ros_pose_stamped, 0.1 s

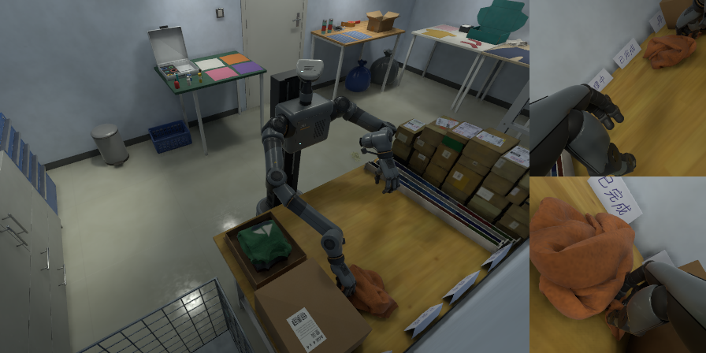R 787 -345 20, 8 -25 -97, 99 13 5, 4, tips 17 41 124, 26 71 124, 6 53 127, -13 53 121. L 570 68 214, 0 0 -100, -98 21 0, 47, tips 17 -15 123, 26 -78 125, 6 -79 124, -15 -79 121. Base. Camera 1048 -860 1103, -63 38 -68, 52 85 0
right_pose: {position: {x: 0.7871, y: -0.3449, z: 0.0204}, orientation: {x: 0.654, y: 0.745, z: -0.066, w: 0.113}}
right_gripper: {position: 0.0044}
right_thumb: {thumb_x: 0.0175, thumb_y: 0.0412, thumb_z: 0.1237}
right_index: {index_x: 0.0258, index_y: 0.0713, index_z: 0.1243}
right_middle: {middle_x: 0.0056, middle_y: 0.0530, middle_z: 0.1269}
right_ring: {ring_x: -0.0131, ring_y: 0.0531, ring_z: 0.1210}
left_pose: {position: {x: 0.5701, y: 0.0678, z: 0.2141}, orientation: {x: -0.628, y: 0.778, z: 0.000, w: 0.003}}
left_gripper: {position: 0.0472}
left_thumb: {thumb_x: 0.0171, thumb_y: -0.0147, thumb_z: 0.1235}
left_index: {index_x: 0.0264, index_y: -0.0782, index_z: 0.1249}
left_middle: {middle_x: 0.0056, middle_y: -0.0786, middle_z: 0.1245}
left_ring: {ring_x: -0.0154, ring_y: -0.0787, ring_z: 0.1213}
base: {forward: 0.0000, left: 0.0000, turn_left: 0.000}

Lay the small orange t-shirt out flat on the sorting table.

right_pose: {position: {x: 0.7853, y: -0.3458, z: 0.0171}, orientation: {x: 0.654, y: 0.745, z: -0.071, w: 0.108}}
right_gripper: {position: 0.0000}
right_thumb: {thumb_x: 0.0208, thumb_y: 0.0686, thumb_z: 0.1095}
right_index: {index_x: 0.0250, index_y: 0.0572, index_z: 0.1206}
right_middle: {middle_x: 0.0056, middle_y: 0.0386, middle_z: 0.1196}
right_ring: {ring_x: -0.0131, ring_y: 0.0541, ring_z: 0.1210}
left_pose: {position: {x: 0.5711, y: 0.0673, z: 0.2135}, orientation: {x: -0.628, y: 0.778, z: 0.000, w: 0.003}}
left_gripper: {position: 0.0471}
left_thumb: {thumb_x: 0.0173, thumb_y: -0.0148, thumb_z: 0.1235}
left_index: {index_x: 0.0265, index_y: -0.0781, index_z: 0.1249}
left_middle: {middle_x: 0.0056, middle_y: -0.0787, middle_z: 0.1243}
left_ring: {ring_x: -0.0159, ring_y: -0.0789, ring_z: 0.1205}
